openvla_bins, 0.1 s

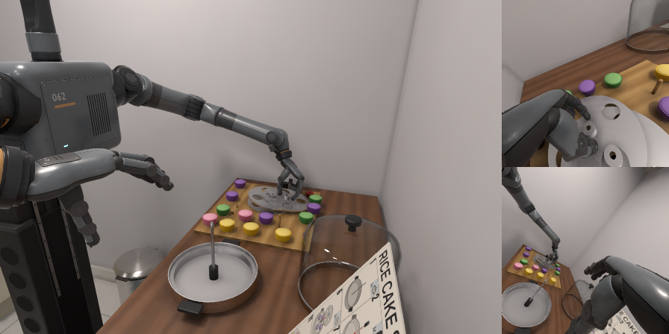R -186 59 440, 34 68 65, 61 -68 41, 96, tips 17 -13 122, 29 106 123, 6 107 125, -18 107 121. L 140 104 1140, -30 95 11, -92 -32 22, 22, tips 17 -19 124, 26 -73 125, 6 -44 75, -13 -40 67. Base. Camera 544, 1 -94 -35

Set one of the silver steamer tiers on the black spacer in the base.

128 128 128 128 128 128 255 128 128 128 128 128 128 128 128 128 128 128 128 128 128 128 128 128 128 47 128 126 128 128 130 128 128 128 128 128 128 128 128 128 128
